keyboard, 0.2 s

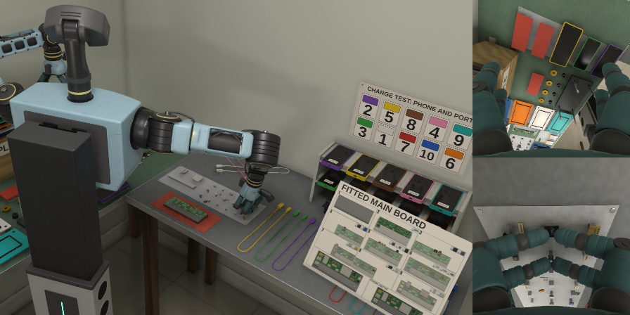R 119 1125 1416, -11 99 8, -57 0 -82, 4, tips 19 -10 110, 19 11 110, -19 8 109, -19 -8 108. L -595 805 1637, 0 100 0, 97 0 -25, 112, tips 19 66 131, 19 -66 131, -19 -66 131, -19 66 131. Base. Camera 1982, 4 53 84, 100 -7 0

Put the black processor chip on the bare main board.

R> a10 r8 x4
